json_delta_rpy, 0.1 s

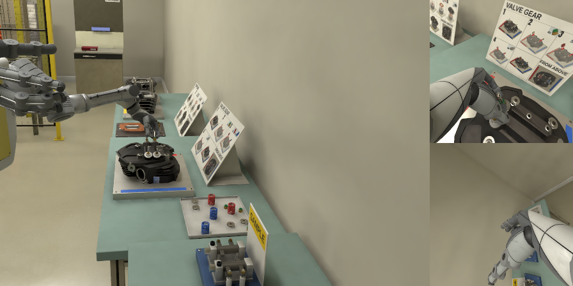R 528 -141 673, 67 74 -5, 66 -63 -40, 104, tips 9 -10 133, 25 112 135, 7 113 135, -11 113 131. L 74 903 156, 56 -36 -75, -13 -93 35, 6, tips 17 -35 122, 19 -67 124, 7 -47 79, -11 -44 70. Base. Camera 989 -608 790, -36 87 -35, 92 40 5

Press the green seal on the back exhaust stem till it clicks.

{"left": {"position": {"x": -0.4, "y": 0.3, "z": 0.8}, "grip": 0.02, "index": {"index_x": -0.2, "index_y": -1.4, "index_z": 0.0}}}
